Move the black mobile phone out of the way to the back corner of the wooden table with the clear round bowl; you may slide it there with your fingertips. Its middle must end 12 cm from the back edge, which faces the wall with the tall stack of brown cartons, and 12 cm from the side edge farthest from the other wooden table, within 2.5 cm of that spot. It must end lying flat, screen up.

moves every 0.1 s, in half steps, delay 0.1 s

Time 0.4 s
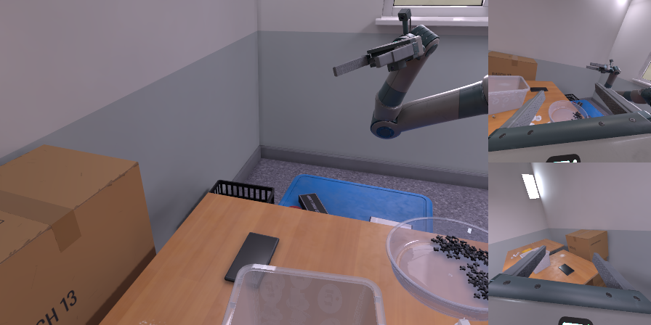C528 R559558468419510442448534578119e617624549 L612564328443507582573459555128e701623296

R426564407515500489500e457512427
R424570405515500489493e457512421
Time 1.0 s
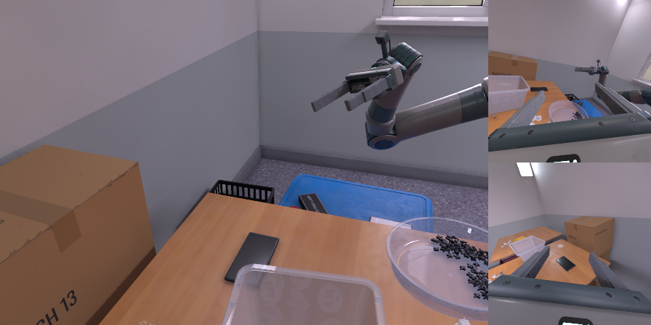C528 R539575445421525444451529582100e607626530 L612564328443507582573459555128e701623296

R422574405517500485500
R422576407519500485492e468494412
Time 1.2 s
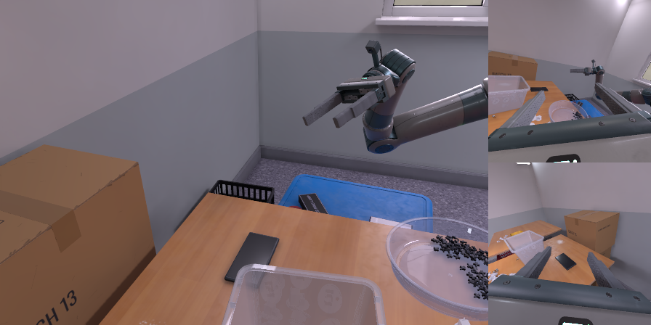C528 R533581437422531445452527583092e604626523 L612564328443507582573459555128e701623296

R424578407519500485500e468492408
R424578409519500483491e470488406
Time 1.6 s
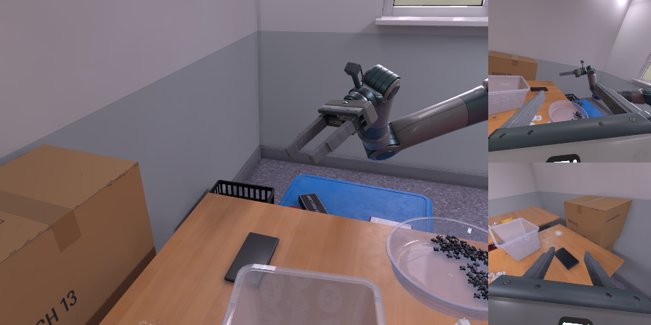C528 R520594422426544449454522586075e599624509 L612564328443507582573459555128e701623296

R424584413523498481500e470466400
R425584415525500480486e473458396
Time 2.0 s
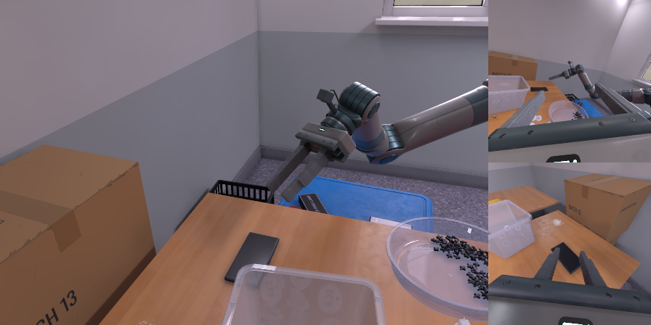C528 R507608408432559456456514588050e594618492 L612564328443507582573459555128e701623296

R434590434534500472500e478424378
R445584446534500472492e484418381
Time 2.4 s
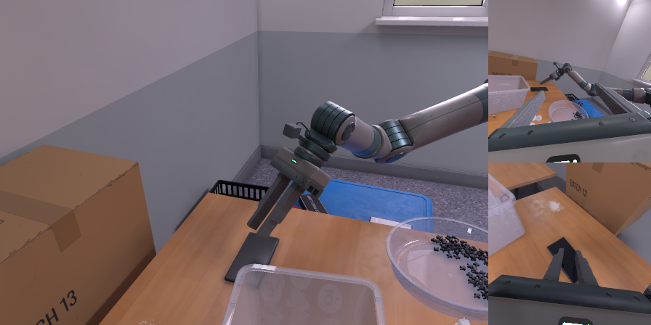C528 R497623398443576469457504590030e591605474 L612564328443507582573459555128e701623296

R485536491517500485500
hold
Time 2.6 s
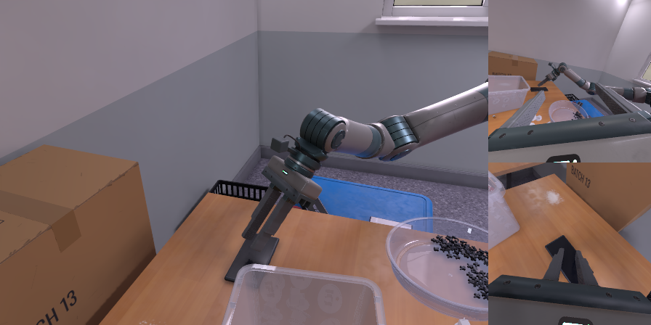C528 R495627396447581474457501590030e591600468 L612564328443507582573459555128e701623296

hold
hold
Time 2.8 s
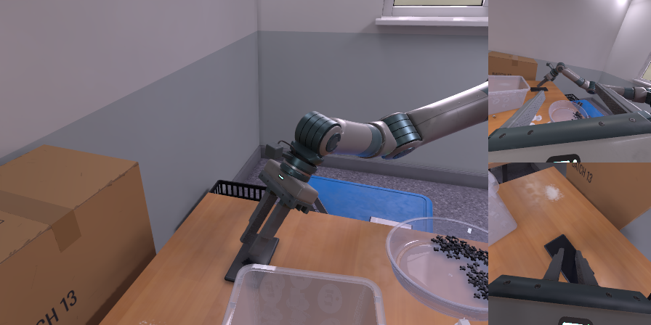C528 R495628396448582475457500590030e591599467 L612564328443507582573459555128e701623296

hold
R502498502
hold
R504496504
hold
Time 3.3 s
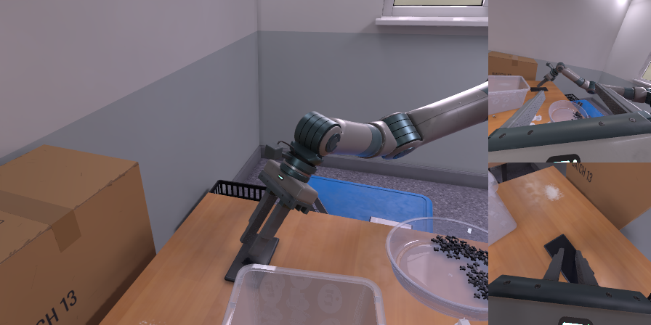C528 R495628396448582475457500590030e591599467 L612564328443507582573459555128e701623296

hold
hold
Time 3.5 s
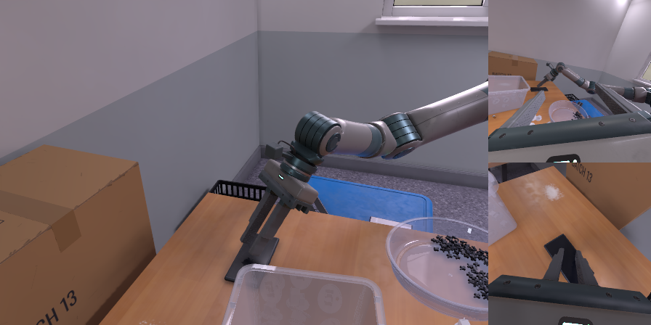C528 R495628396448582475457500590030e591599467 L612564328443507582573459555128e701623296

hold
R502502502
R502506502
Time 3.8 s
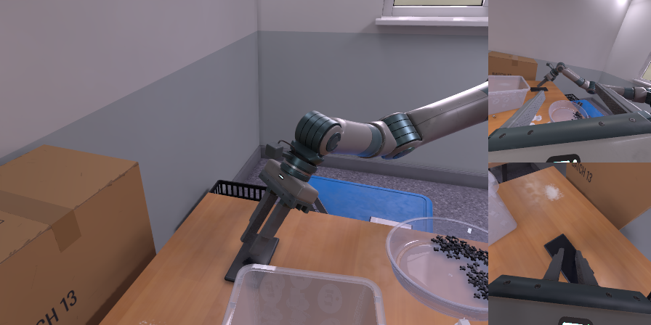C528 R495628396448582475457500590030e590599467 L612564328443507582573459555128e701623296

R502510502502500500500
R502512502
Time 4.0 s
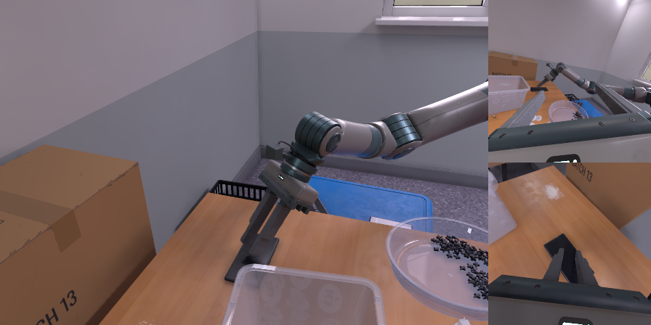C528 R495629396448582475457500590030e591600467 L612564328443507582573459555128e701623296

R500512500
R498512500
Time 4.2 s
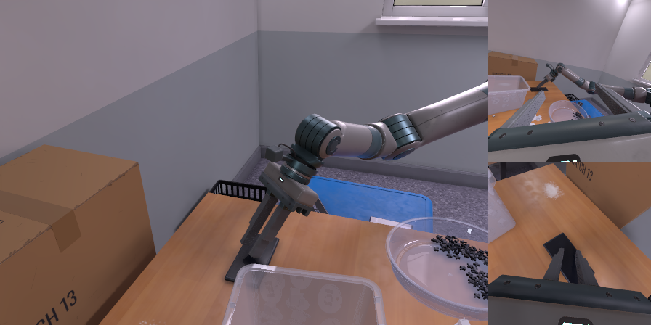C528 R495630396448582476457499590030e591600467 L612564328443507582573459555128e701623296

R496510500
R494510500
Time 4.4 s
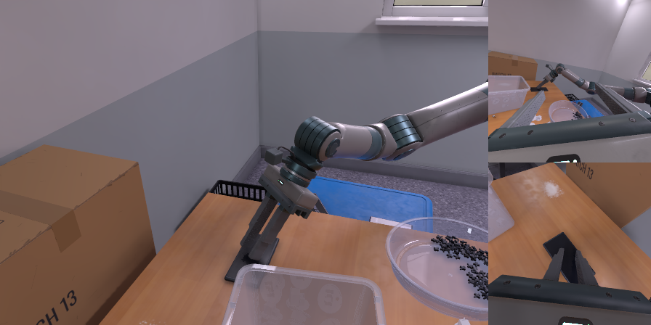C528 R495631396448582476457499590030e591600466 L612564328443507582573459555128e701623296

R494510498
R494510498
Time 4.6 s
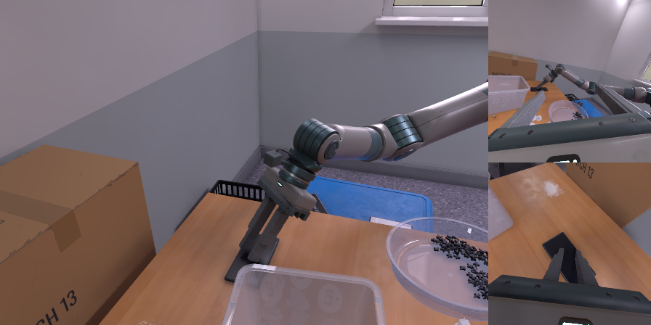C528 R494632396448582476457499590030e591600466 L612564328443507582573459555128e701623296

R494508498
R494510498
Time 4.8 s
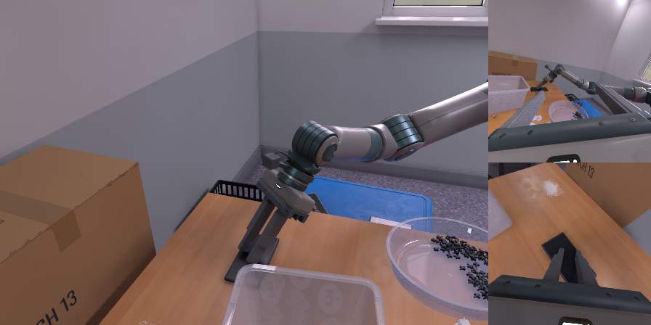C528 R493632395448582476457499590030e591600465 L612564328443507582573459555128e701623296

R494514500
R504500504
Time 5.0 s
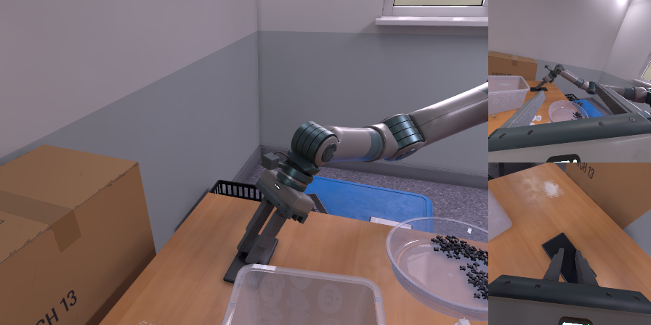C528 R493632395448582475457500590030e591599464 L612564328443507582573460555128e701623296

hold
hold
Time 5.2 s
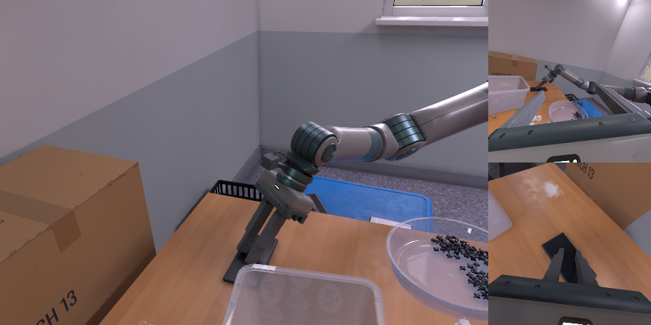C528 R493632395448582475457500590030e591599465 L612564328443507582573459555128e701623296

hold
hold
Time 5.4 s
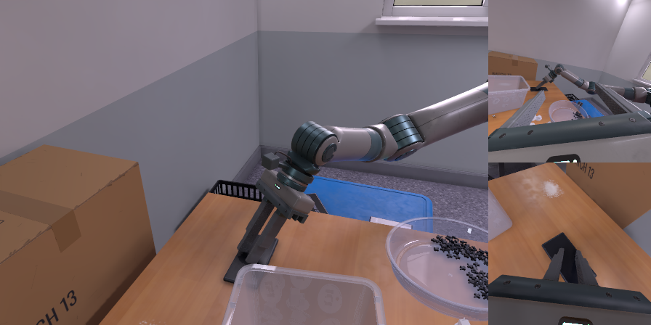C528 R493632395448582476457500590030e591600465 L612564328443507582573459555128e701623296

hold
R502502502
R502506506
R497506516500502500500
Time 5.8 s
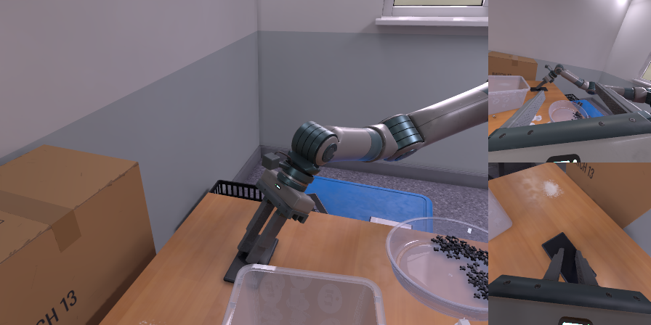C528 R493632395448582476457500590030e591600465 L612564328443507582573459555128e701623296

R490506533500504500500
R480506557500508500500
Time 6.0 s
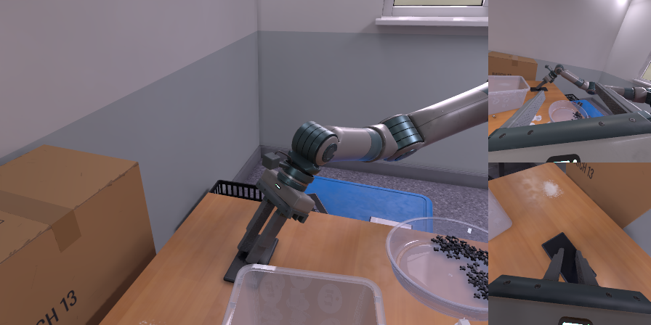C528 R493632397448582476457500591030e591600466 L612564328443507582573459555128e701623296

R471506576500510500500
R464506594500512498500
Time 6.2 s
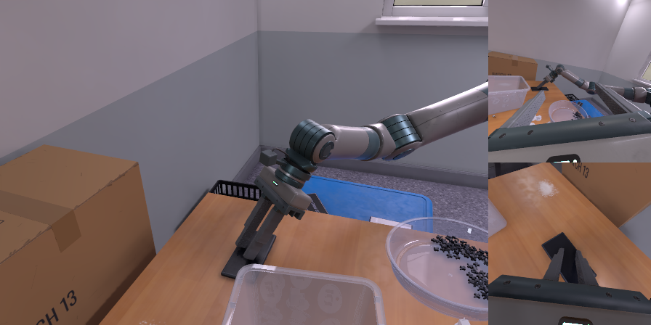C528 R491632402447581477460500592030e590601469 L612564328443507582573459555128e701623296

R459506604502514498500
R461506604502514498500
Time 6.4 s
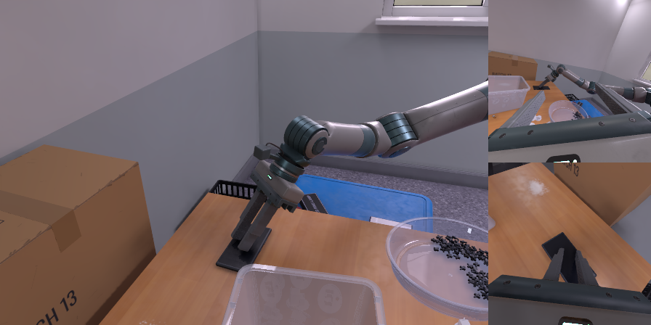C528 R488632410446582478463500593030e590600473 L612564328443507582573459555128e701623296

R464506596502514500500
R471506580
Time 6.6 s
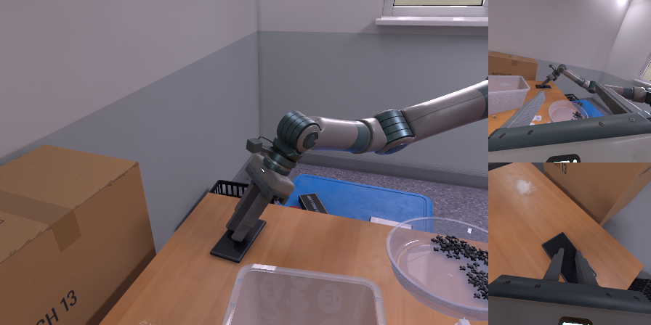C528 R485632417446582481466500594030e589600477 L612564328443507582573459555128e701623296

R478506561500508500500
R487506539
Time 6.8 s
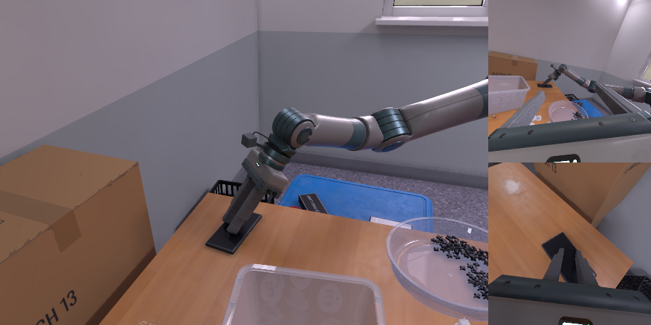C528 R483632422445582482468500595030e589600478 L612564328443507582573459555128e701623296

hold
hold
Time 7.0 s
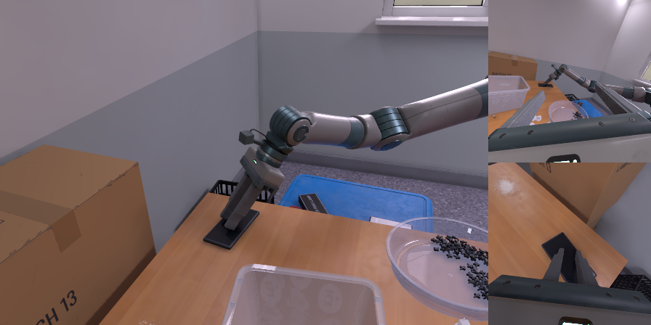C528 R482632424445581482469500595030e588600480 L612564328443507582573459555128e701623296

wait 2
R502488506
R508466507500502500540
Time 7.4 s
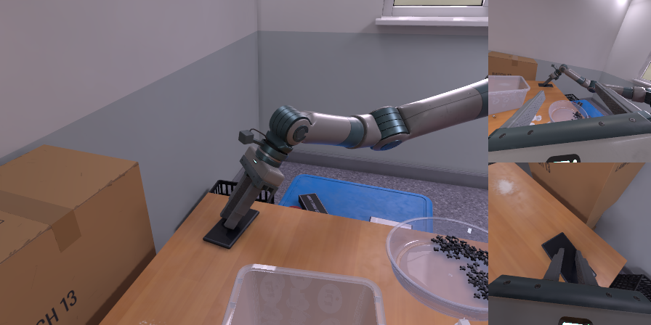C528 R482632425445582482469500595030e588600481 L612564328443507582573459555128e701623296

R521432511500502502500
R539400513500500506540
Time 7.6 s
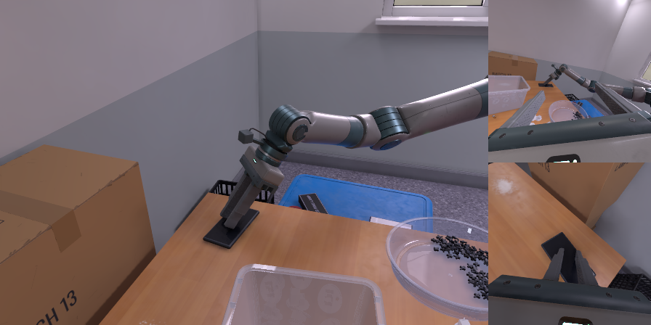C528 R482631425445582483470500595053e588599482 L612564328443507582573459555128e701623296

R557388520500500506540
R565392522498500504540
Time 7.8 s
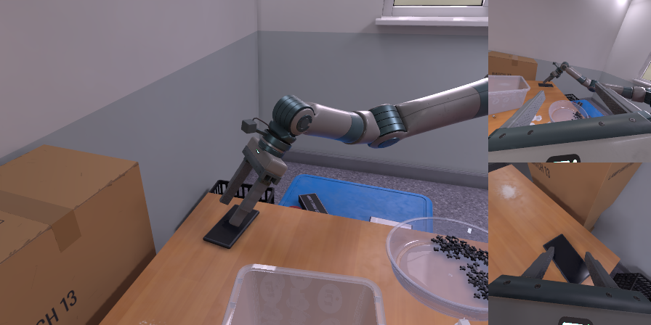C528 R485622426443581483470499595092e588599486 L612564328443507582573459555128e701623296

R565408522498500502521
R557426520
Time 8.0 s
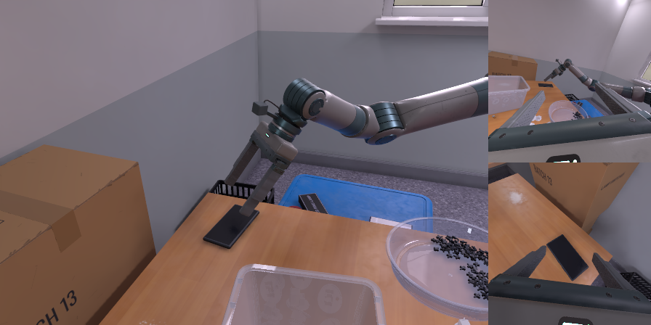C528 R490613428442580482470499595128e587598490 L612564328443507582573459555128e701623296

R539452513
R520474507500500500500
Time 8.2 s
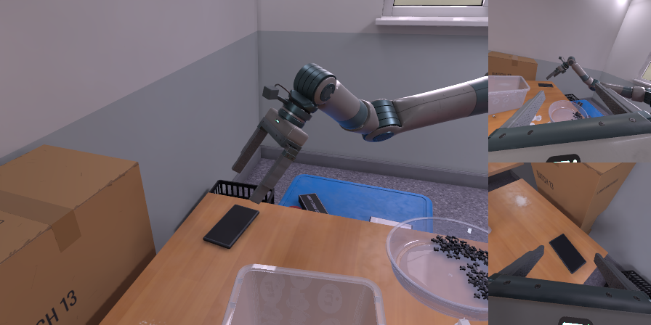C528 R495608429442579482470500595128e587598492 L612564328443507582573459555128e701623296

hold
hold
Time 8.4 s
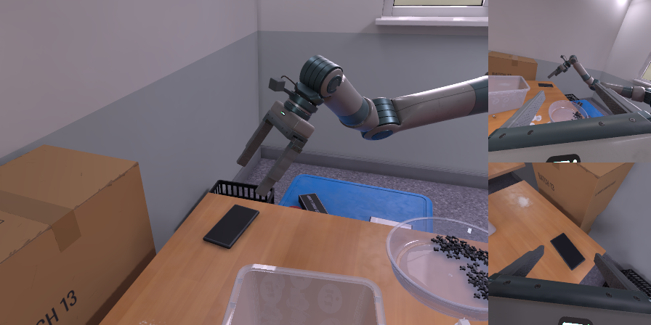C528 R496606430442579482470500595128e587597492 L612564328443507582573459555128e701623296

hold
hold
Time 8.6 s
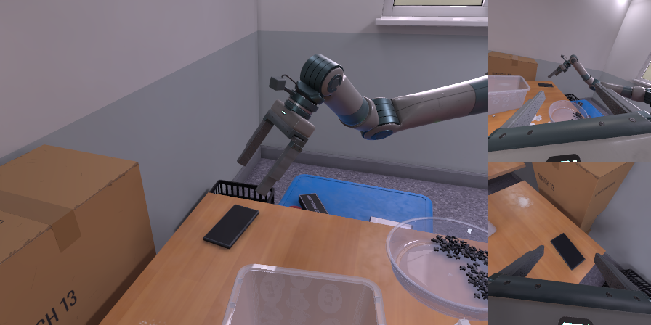C528 R496606430442579482470500595128e587597492 L612564328443507582573459555128e701623296

hold
hold
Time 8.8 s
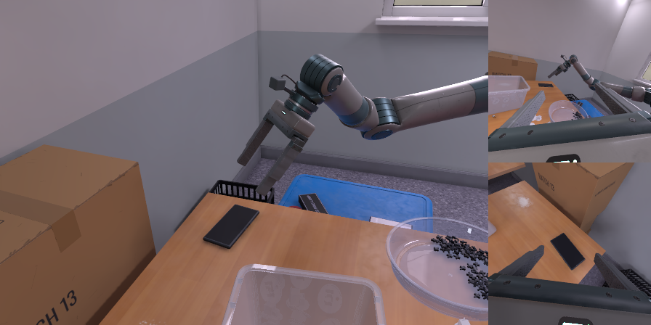C528 R496606430442579482470500595128e587597492 L612564328443507582573459555128e701623296

hold
hold
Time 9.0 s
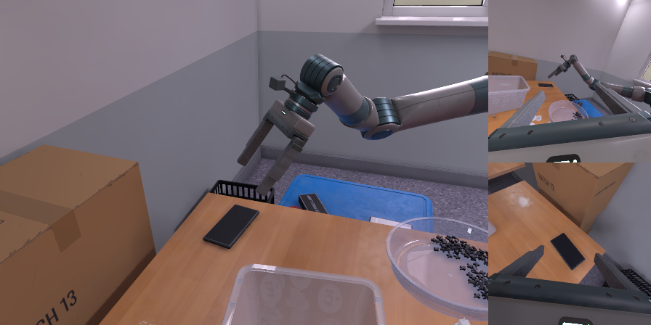C528 R496606430442579482470500595128e587597492 L612564328443507582573459555128e701623296

hold
hold
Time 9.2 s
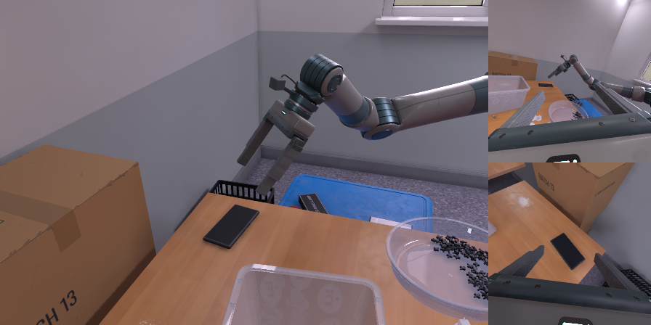C528 R496606430442579482470500595128e587597492 L612564328443507582573459555128e701623296

done
